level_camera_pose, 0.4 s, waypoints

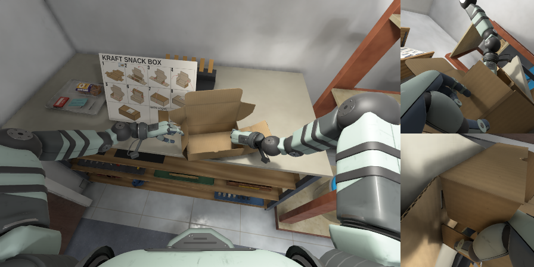R 161 634 439, 5 59 81, -100 7 1, 0, tips 11 32 104, 15 39 103, 5 38 53, -9 36 47. L -91 569 375, 67 74 7, -72 67 -17, 28, tips 13 -11 104, 13 -67 106, 6 -36 62, -8 -33 55. Base. Head 0 55. Camera 669, 0 82 57, 100 0 0
R540659360505559581400507501000t500500500i500500500m500500500r500500500 L477642344567574507428567483028t500500500i500500500m500500500r500500500 B500500500 E500500

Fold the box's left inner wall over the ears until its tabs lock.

R541660360505560580400508500000t512533482i506476483m500500501 L487649345563578507423563492028
